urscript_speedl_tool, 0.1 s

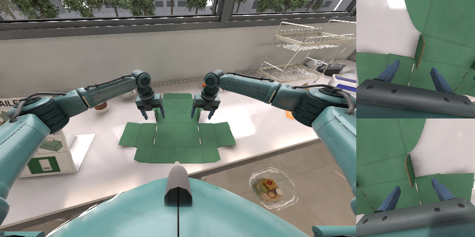R 119 433 438, -11 99 1, 99 11 1, 81. L -121 433 437, 12 99 0, 99 -12 1, 81. Base. Head 0 46. Camera 1325, 0 72 70, 100 0 0

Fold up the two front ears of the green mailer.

speedl(in_tool([-0.198, 0.047, 0.016, -0.20, 0.02, -0.01]), a=5) # right
rq_move(23) # right
speedl(in_tool([-0.202, -0.051, 0.022, 0.25, -0.02, -0.01]), a=5) # left
rq_move(23) # left
set_base([0.000, 0.000, 0.00])
set_head([0.00, 0.00])
